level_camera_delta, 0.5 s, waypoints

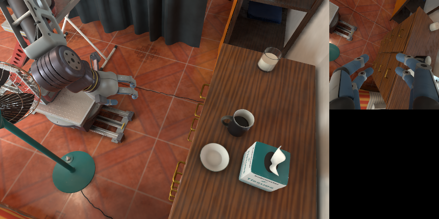R -127 561 382, 36 87 35, 91 -40 6, 61, tips 18 -42 147, 18 35 147, -18 35 147, -18 -35 147. Camera 796, 1 87 50, 100 -1 0

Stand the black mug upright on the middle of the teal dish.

R608511504531562490480t500512499i500487498m500487498r500513498
